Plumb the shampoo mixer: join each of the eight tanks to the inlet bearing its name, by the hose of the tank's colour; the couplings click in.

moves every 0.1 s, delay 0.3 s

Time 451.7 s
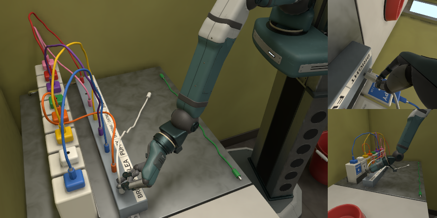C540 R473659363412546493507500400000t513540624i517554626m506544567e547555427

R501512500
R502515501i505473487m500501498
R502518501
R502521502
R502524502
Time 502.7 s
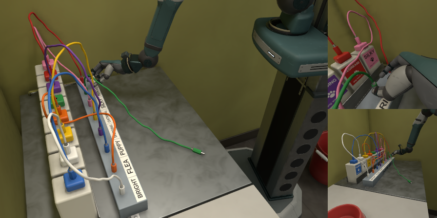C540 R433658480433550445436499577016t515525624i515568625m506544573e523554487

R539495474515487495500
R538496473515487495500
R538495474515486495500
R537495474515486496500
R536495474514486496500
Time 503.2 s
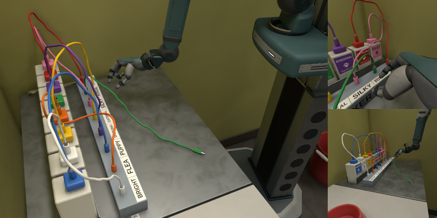C540 R455655472447568450423486563015t515526624i515568625m506544574e529540483

R536496474514485496500
R535497475514485496500
R533498475513485497500
R531499475512485498500
R529500474512484498500
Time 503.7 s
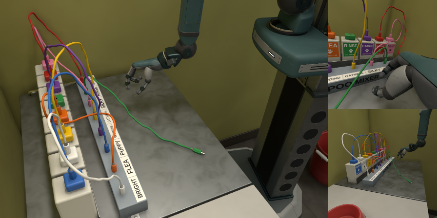C540 R475653461463583459410479537014t515526624i515568625m506544574e535530476

R527501474512484498500
R525502474512484498500
R524504475512483498500
R523505474511483499500
R522505474511483499500
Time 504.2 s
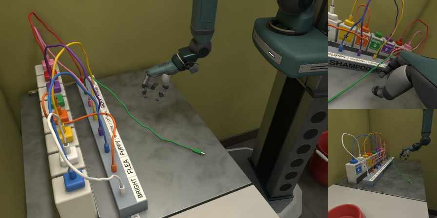C540 R491653449476593471403477506014t515526624i515568625m506544574e540524469

R522505474510483499500
R521505475510483500500
R521506475510483500500
R521506475510482500500
R521506475510482501500
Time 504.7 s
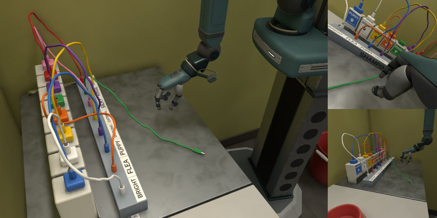C540 R503656438484598485406480473014t515526624i515568625m506544574e545522460

R521506476509482501500
R521506476509483501500
R521506476509482501500
R521506476509482501500
R521508476509482502500
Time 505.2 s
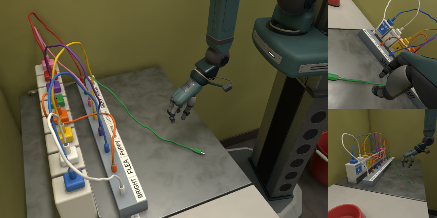C540 R514659426485599498419487443014t515526624i515568625m506544574e549523451

R521512477508482502500
R519519480507484502500
R516524483506487501500
R510526489504492500500
R505523495
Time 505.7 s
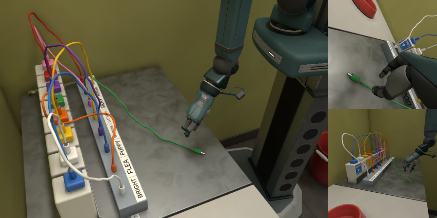C540 R524663415481598509442496419014t515526624i515568625m506544574e554524442

R502514498
hold
hold
hold
R499504500500499501500
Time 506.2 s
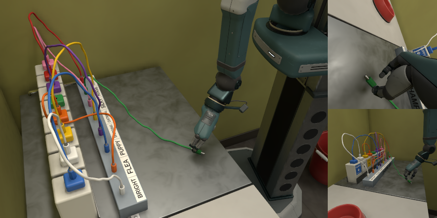C540 R528674411479597512453501412014t515526624i515568625m506544574e552534434

R499508501
R499511501500499501500
R500512500
R500511500
R500508500
